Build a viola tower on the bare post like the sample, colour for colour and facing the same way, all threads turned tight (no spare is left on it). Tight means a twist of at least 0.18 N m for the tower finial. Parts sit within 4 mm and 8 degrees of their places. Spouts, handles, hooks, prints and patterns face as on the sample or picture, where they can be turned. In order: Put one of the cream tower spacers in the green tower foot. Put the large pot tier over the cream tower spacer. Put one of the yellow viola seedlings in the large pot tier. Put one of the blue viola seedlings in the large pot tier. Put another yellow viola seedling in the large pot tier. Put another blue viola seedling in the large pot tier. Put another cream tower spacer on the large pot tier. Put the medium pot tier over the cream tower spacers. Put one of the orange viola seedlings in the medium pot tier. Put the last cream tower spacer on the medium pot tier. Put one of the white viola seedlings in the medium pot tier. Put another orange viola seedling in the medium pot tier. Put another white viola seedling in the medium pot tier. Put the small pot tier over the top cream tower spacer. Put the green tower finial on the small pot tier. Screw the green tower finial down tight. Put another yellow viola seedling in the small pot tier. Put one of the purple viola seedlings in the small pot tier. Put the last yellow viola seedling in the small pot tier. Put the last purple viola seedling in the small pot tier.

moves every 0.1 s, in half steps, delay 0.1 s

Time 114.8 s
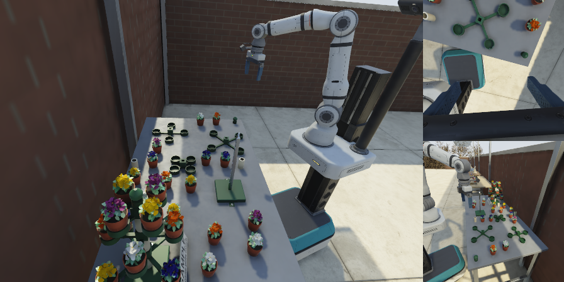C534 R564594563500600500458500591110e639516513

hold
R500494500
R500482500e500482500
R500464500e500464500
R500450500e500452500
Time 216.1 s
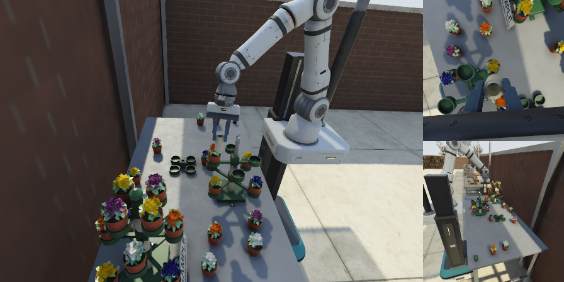C534 R516608418497597474400499509029e586500461

R572444555
R566456552
R553470546
R541484535
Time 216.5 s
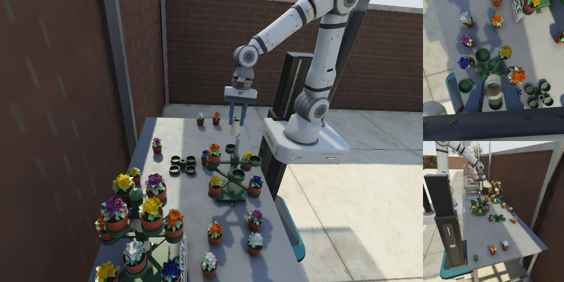C534 R530598429497597474400499509029e605495470

R522494520
hold
hold
hold
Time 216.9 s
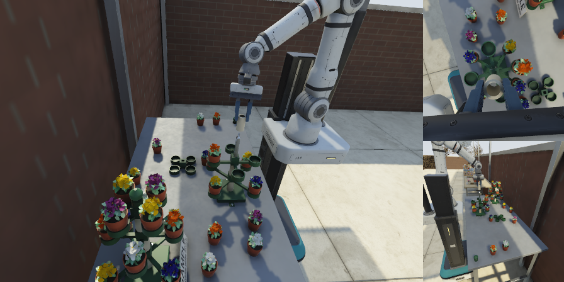C534 R533597433497597474400499509029e612494473

hold
R500510500
R499522499
R499530499501500499500
R500530500
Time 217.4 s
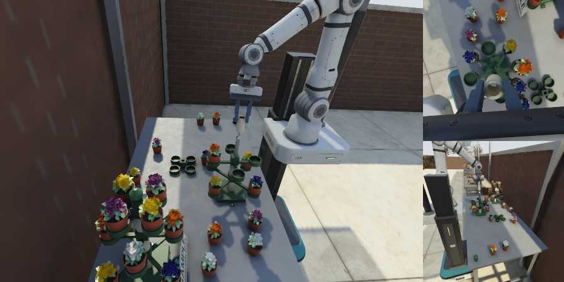C534 R533599433497597474400499509029e611494473

R500530500
R501532501
R500532500
R500534500
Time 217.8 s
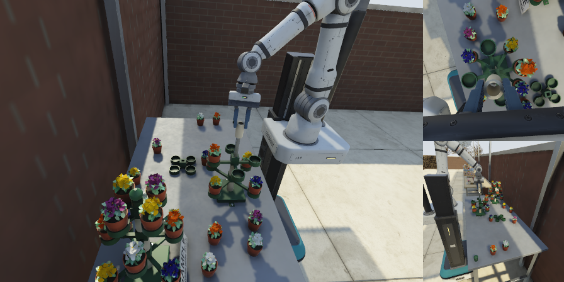C534 R533605433498597475400500509029e607495471

R500542500
R500552500
R500556500
R500554500
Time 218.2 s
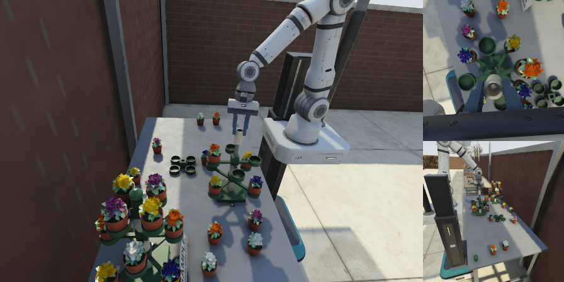C534 R533613432498597475400500509029e601495469

R500548500
R500542500
R500534500
R500526500
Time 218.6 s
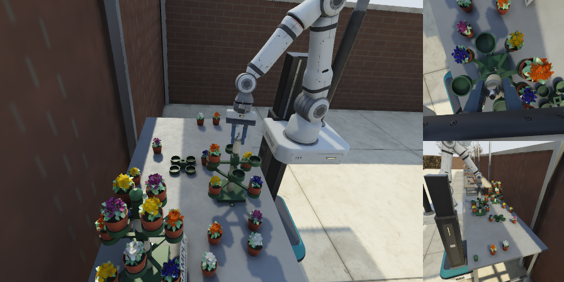C534 R533623432498597475400500509029e593497467

R500518500
R500514500500500500517
hold
R500502500
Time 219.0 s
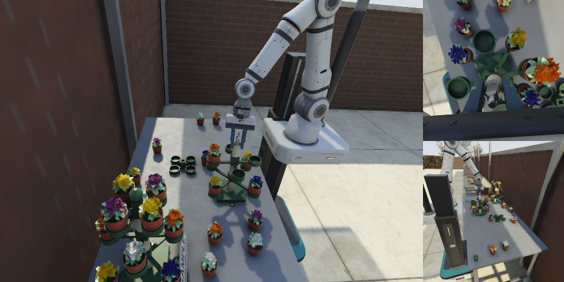C534 R533628432498597475400500509029e589498465

hold
hold
hold
hold
hold
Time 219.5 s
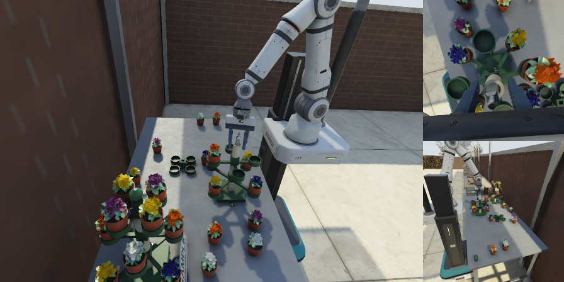C534 R533628432498597475400500509046e589498465

R500480506
R501460511
R502444515500502500500
R502442513500506500500
R496446496503510500500
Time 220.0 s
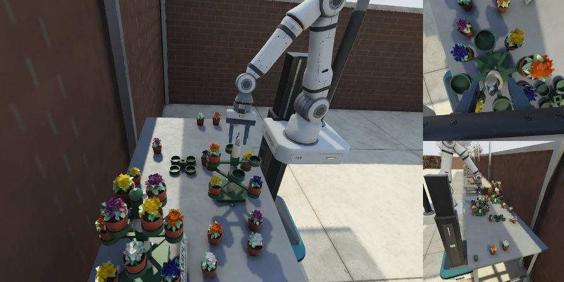C534 R534620435497597475400500510046e598496469

R491454478503514500532
R482472448503516500500
R477492427504520498500
R472520412504526498500
